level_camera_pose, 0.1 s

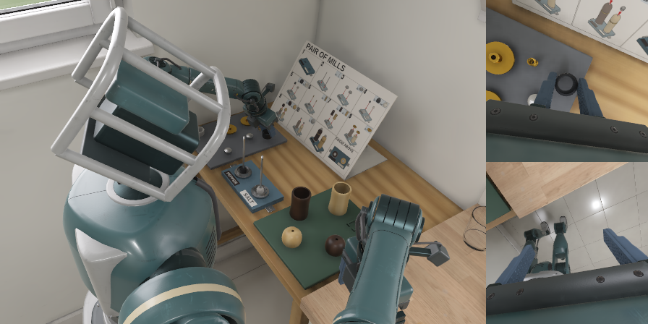R 204 653 394, 0 100 0, 32 0 -95, 110. L 99 923 1221, 31 91 29, 67 1 -75, 34. Base. Camera 977, 1 66 75, 100 -2 0
R551663349500600500532500405110 L525731555531591529567501425034 B500500500

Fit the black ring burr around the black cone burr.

R551663348 L522721549532591528566501425000
